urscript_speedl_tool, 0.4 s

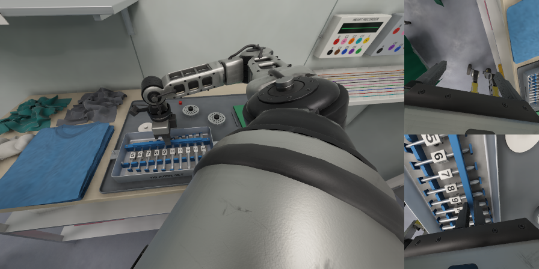R -130 414 345, 1 100 0, -11 0 99, 11. L -519 210 -73, 0 100 0, 50 0 87, 110. Base. Head -60 48. Camera 467, 0 74 67, 100 0 0

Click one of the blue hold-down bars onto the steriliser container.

speedl(in_tool([-0.002, 0.000, 0.030, -0.01, 0.00, 0.00]), a=5) # right
rq_move(255) # right
speedl(in_tool([0.000, 0.000, 0.000, 0.00, 0.00, 0.00]), a=5) # left
rq_move(0) # left
set_base([0.000, 0.000, 0.000])
set_head([0.00, 0.00])
